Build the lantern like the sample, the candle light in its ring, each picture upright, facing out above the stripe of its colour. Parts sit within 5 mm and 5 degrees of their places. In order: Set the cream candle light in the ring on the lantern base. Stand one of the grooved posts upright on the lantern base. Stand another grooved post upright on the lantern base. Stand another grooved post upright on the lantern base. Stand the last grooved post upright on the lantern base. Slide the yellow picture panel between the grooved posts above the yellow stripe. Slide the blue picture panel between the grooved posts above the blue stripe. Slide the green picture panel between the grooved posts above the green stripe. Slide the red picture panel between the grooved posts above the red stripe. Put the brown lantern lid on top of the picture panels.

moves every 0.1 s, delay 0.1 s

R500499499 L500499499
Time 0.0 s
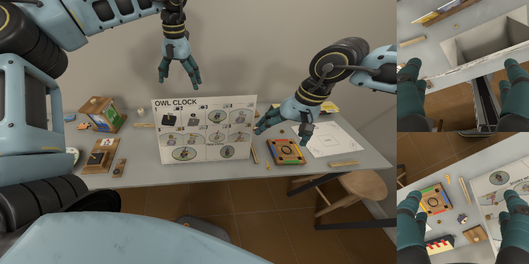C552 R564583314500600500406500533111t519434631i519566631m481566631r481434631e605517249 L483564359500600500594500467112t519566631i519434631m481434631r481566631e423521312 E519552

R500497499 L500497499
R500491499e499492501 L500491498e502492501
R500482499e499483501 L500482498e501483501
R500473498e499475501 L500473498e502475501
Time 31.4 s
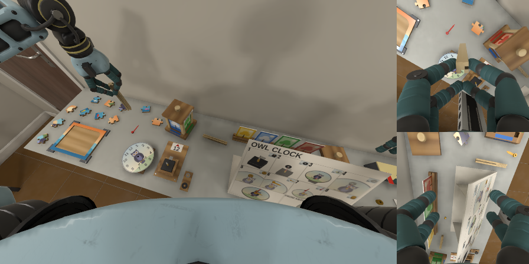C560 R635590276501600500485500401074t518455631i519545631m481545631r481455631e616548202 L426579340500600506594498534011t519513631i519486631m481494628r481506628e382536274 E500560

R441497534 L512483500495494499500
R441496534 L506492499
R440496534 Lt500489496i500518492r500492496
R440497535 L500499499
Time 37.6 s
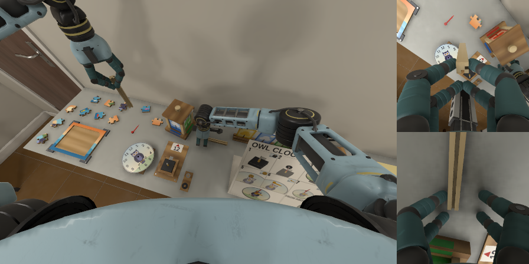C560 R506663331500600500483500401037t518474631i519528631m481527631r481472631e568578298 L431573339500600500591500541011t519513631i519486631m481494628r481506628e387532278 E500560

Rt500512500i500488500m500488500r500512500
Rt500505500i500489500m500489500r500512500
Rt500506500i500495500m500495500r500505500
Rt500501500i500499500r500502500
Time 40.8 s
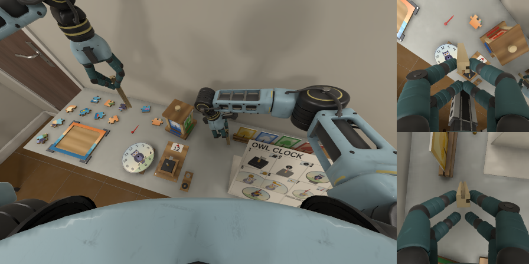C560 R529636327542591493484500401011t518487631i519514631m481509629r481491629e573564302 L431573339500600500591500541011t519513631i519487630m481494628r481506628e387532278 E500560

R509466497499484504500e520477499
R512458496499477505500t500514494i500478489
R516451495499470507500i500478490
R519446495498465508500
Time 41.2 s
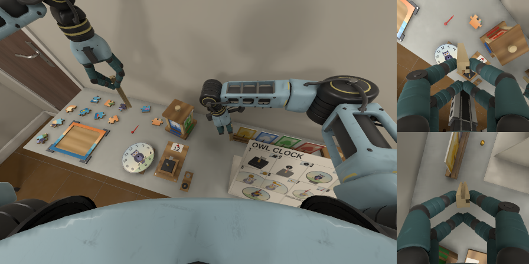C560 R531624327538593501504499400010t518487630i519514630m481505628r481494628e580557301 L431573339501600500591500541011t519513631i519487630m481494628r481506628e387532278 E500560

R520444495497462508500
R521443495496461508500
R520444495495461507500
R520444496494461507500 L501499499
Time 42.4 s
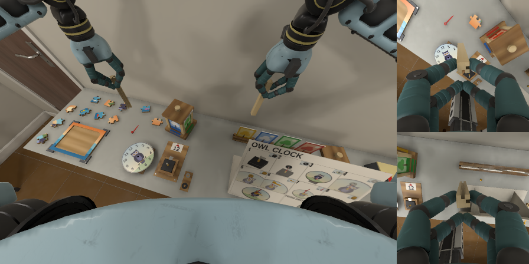C560 R550565324502600506599499488010t518487630i519514631m481505628r481494628e610536280 L431573339500600500591500541011t519513631i519487630m481494628r481506628e386532278 E500560

R510468497494478501500e497480496
R507478498497485500500e497486498
Re497492500
R501496499499497500500
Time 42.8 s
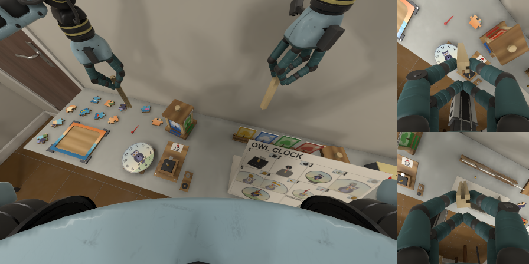C560 R554555323500600500599500514010t518487630i519514631m481505628r481494628e609529278 L431573339500600500591500541011t519513631i519487630m481494628r481506628e386532278 E500560

R500499499
R500499499500500500500
hold
hold
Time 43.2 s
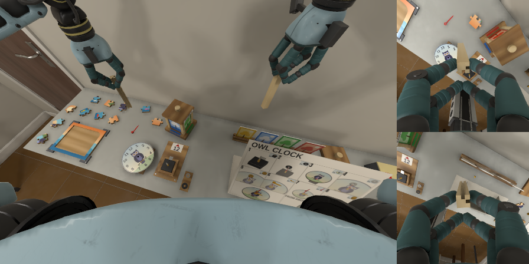C560 R554554323500600499599500516010t518487630i519514631m481505628r481494628e609528278 L431573339500600500591500541011t519513631i519487630m481494628r481506628e386532278 E500560

B499495495
Lt500490496i500514494 B497487485
B494477473
B491469461
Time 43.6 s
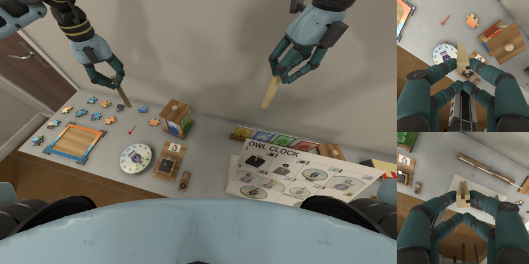C560 R555554323501600499599499516010t518487630i519514631m481505628r481494628e609528279 L431573339501600500591499541011t519513631i519486630m481494628r481506628e387532277 E500560

B488460451
B485453443
B483447436
B482442430
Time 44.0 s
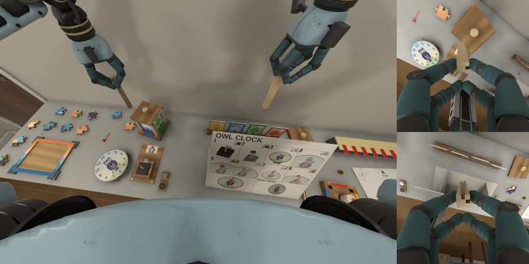C561 R555554323500600499599500515010t518487630i519514631m481505628r481494628e605528280 L431573339500600500591500541011t519513631i519486630m481494628r481506628e383531275 E500560

B481438425
B479436421
B478436420
B479436421
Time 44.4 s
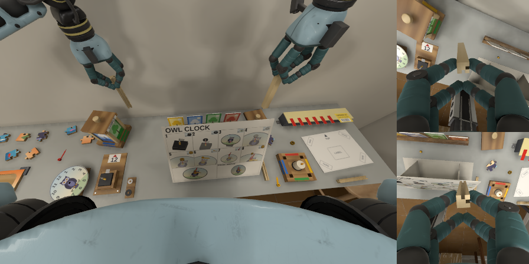C561 R554554322500600499599500516010t518487630i519514631m481505628r481494628e604528281 L431573339500600500591500541011t519513631i519486630m481494628r481506628e381532274 E500560

B480437423
B481440427
B482445432
B484451439
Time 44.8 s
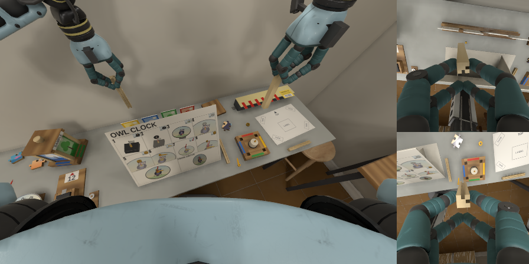C560 R554554323500600499599500516010t518487630i519514631m481505628r481494628e604528281 L430572339500600500591500541011t519513631i519486630m481494628r481506628e381532275 E500560

B487457447
B490465457
B493473468
B495482479
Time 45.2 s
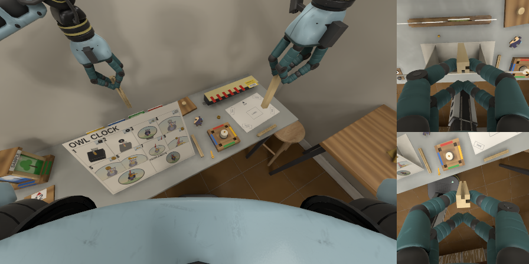C560 R554554323500600499599500516010t518487630i519514631m481505628r481494628e605528280 L430572339500600500591500541011t519513631i519486630m481494628r481506628e383532277 E500560

Rt500513495 B498492490
hold
hold
hold
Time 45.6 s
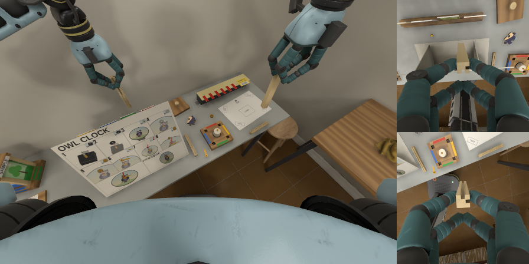C560 R554554323500600499599500516010t518487631i519514631m481505628r481494628e608528278 L430573339500600500591500541011t519513631i519486630m481494628r481506628e386532278 E500560

hold
Ri499480491m500489495r500511495
hold
hold
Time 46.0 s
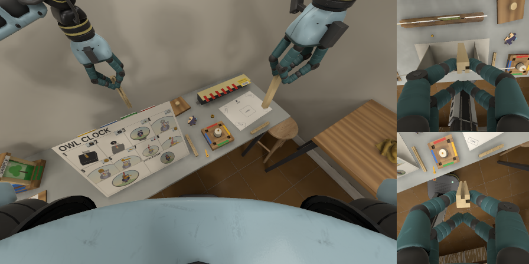C560 R554554323500600499599500515010t518487631i519514631m481506628r481494628e609528278 L431573339500600500591500541011t519513631i519486630m481494628r481506628e386532278 E500560

Rt500512495r500510495
Ri499481491m500490495
Ri499481491
hold
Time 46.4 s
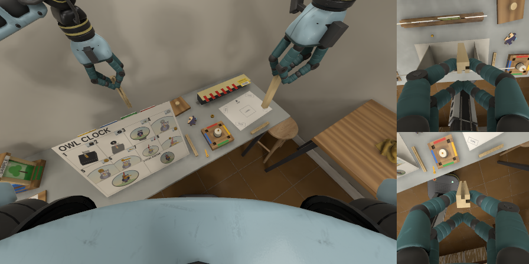C560 R554554323500600499599500515010t518487631i519514631m481506628r481494628e609528278 L431573339500600500591500541011t519513631i519486630m481494628r481506628e387532278 E500560

hold
R500500502500499500500 L503501501
R500501507500498500500e496497503 L507503504
R500504518500495500500e492493506 L515507511
R501506530500493500500 L524511519
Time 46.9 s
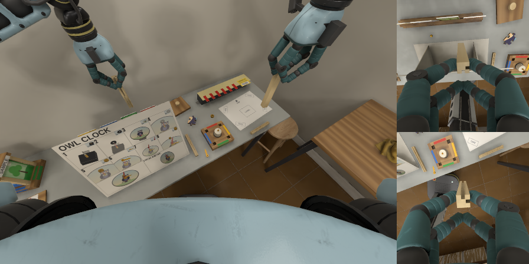C560 R554554325500600499599500517010t518487631i519514631m481506628r481494628e608528279 L432573340500600500591500541011t519513631i519486630m481494628r481506628e387532279 E500560

R501509542501490500500 L534516527501500500500
R501511551501487500500 L542520533
R501512552501487500500 L546523536
R501510547501488500500 L548523536502500500500
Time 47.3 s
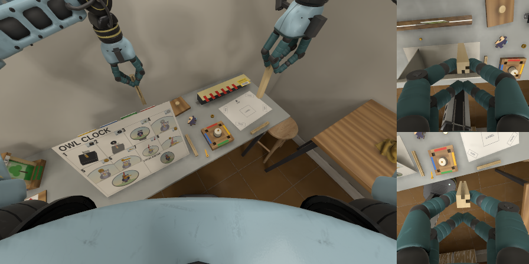C560 R554558340500600499596500529010t518487631i519514631m481506628r481494628e603527284 L444579350500600500591500541011t519513631i519486630m481494628r481506628e396532288 E500560

R500508534501491500500 L548523536
R500505521502494500500 L548523535
R500502510 L548523530
R500500503501498500500 L548523523
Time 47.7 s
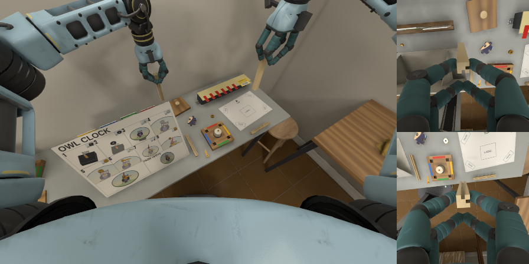C561 R554561351500600499592500539010t518487631i519514631m481506628r481494628e595528290 L461588363500600500591500541011t519513631i519486630m481494628r481506628e413534299 E500560

L548523509503500500500
L548523494
R499499498501500500500 L548523479
R499499498 L547523469
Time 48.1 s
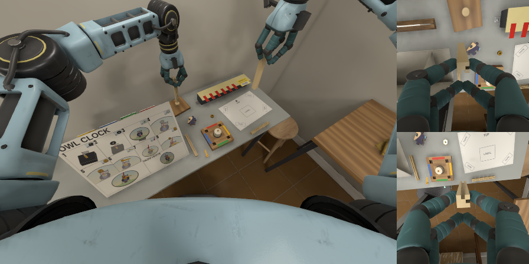C561 R554561352500600499592500540010t518487631i519514631m481506628r481494628e594528290 L477596365500600502591500541011t519513631i519486630m481494628r481506628e428539304 E500560

L547522463501500499500e511504501
Rt501511495i499482491m500491495r500509495 L547522461501500499500
L547523461
L546524461501500499500
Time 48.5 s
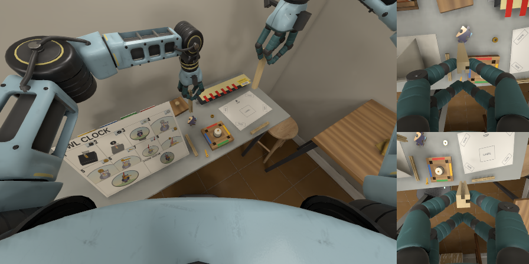C560 R554561352500600500592500540010t519487631i519514631m481506628r481494628e595528291 L494604353500600503591499541011t519513631i519486630m481494628r481506628e433540305 E500560

Rt500512496i499480491m500490495r500510495 L542526464
Rt500513495i499479490m500488494r500512494 L537528469
L527529477
L517529484
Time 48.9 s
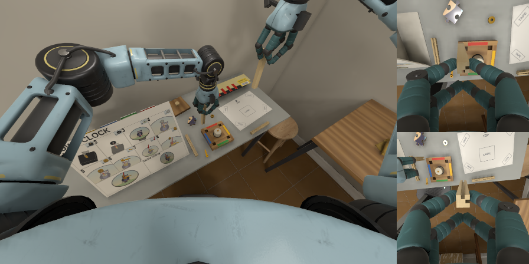C560 R554561352500600500592500540010t519487631i519514630m481506628r481494628e594528291 L509614342500600504591498541011t519513631i519486630m481494628r481506628e440543306 E500560

Rt500512495i499480491m500489495r500511495 L508524491
L502517496
L500509498
Ri500481492m500490495r500510495
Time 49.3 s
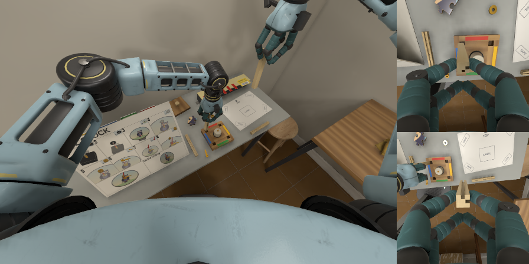C560 R554561352500600500592500540010t519487631i519514630m481506628r481494628e594528291 L512622339500600504591498541011t519513631i519486630m481494628r481506628e444548306 E500560

hold
hold
Rt499511496i500482492m500491496r500509496
Lt500489495r500493497
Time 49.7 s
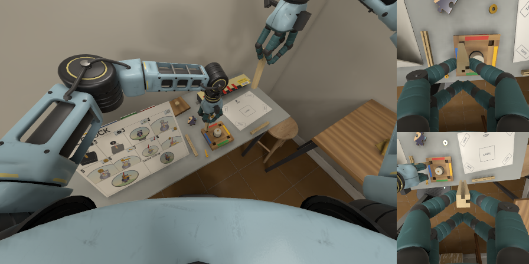C560 R554561352500600500592500540010t519487631i519514631m481506628r481494628e595528291 L512623339501600504591498541011t519513631i519486630m481494628r481506628e444548306 E500560

R497499499m500492496r500508496 L497499500
R496499498t500510496 L496499500
Ri500483493 Li500517493m500508496r500492496
Ri500484493m500493496r500507496 Lt500489496i500518493r500491496
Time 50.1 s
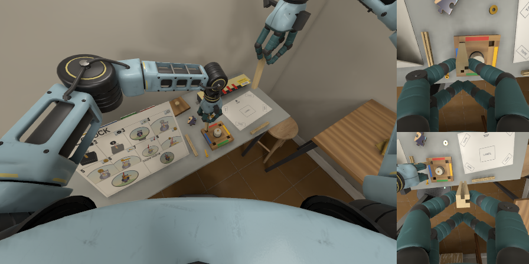C560 R554561352500600500592500540010t518487631i519514631m481506628r481494628e594528291 L512623339501600504591498541011t519512631i519486631m481494628r481506628e444548306 E500560

Lt500489495i500518492m500509495
hold
Rm500492496r500508496
Ri500483492 L499500499
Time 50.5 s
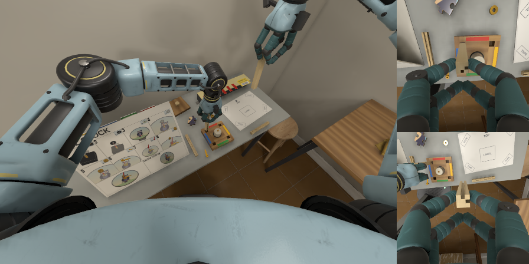C560 R554561352500600500592500540010t518487631i519514631m481506628r481494628e594528291 L512623339501600504591498541010t519512630i519486631m481495628r481506628e443548306 E500560

Li500519492
L499502498r500490495
L500503498t500488495
L500506498m500509495
L499507499
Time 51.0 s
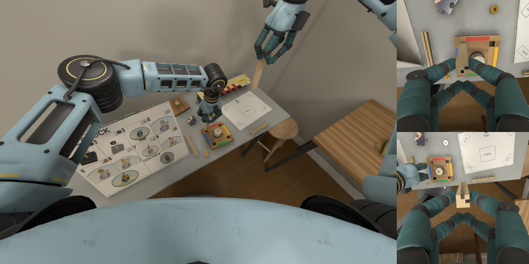C560 R554561352500600500592500540010t518487631i519514631m481506628r481494628e594528291 L512623339501600504591498541010t519512630i519486631m481494628r481506628e444549306 E500560

L499509499
L499510499
L499512499
L499513499
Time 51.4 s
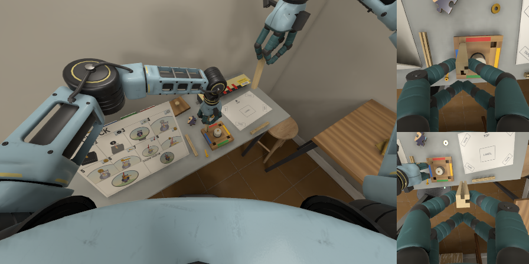C560 R554561352500600500592500540010t518487631i519514631m481506628r481494628e594528291 L512627339501600504591498541010t519512630i519486631m481494628r481506628e444550306 E500560

L499513498
L499512498
L499508499
L499504499501500500500
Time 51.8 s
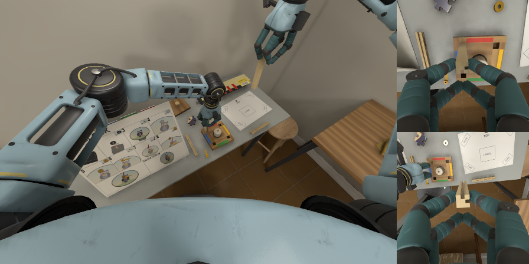C560 R554561352500600500592500540010t518487631i519514631m481506628r481494628e594528291 L512632339501600504591498541010t519512630i519486631m481494628r481506628e445553306 E500560

hold
hold
hold
L498499500t500492497i500514494m500507497r500493497
L499498500t500498499i500504499m500502499r500498499
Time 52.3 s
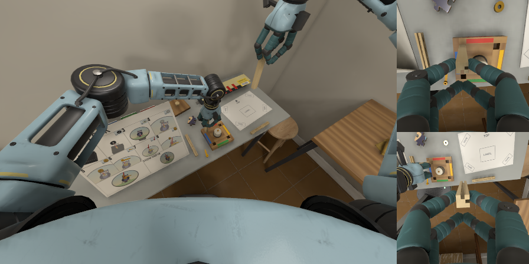C560 R554561352500600500592500540010t518487631i519514631m481506628r481494628e594528291 L512632339500600505591498541010t519512630i519486631m481494628r481506628e445553306 E500560

R497503497 L499495499t500501500i500499500m500499500r500501500
R495507494 L499491498t500503500i500497500m500497500r500503500
R490516488501500501500 L498483498t500505500i500495500m500494500r500506500
R485524483e510507495 L497476500500501500500t500512500i500488500m500486502r500514502
